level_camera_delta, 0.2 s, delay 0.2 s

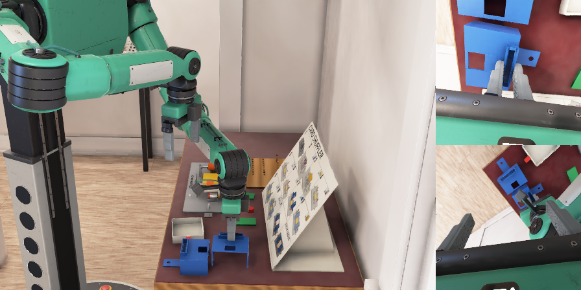R -84 551 1221, 0 100 0, 46 0 89, 110. L 40 819 1245, 1 100 0, 8 0 100, 15. Base. Camera 902, 0 41 91, 100 0 0

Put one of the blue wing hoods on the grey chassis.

R500500501500500500500 L512459593497491498485 B500500500
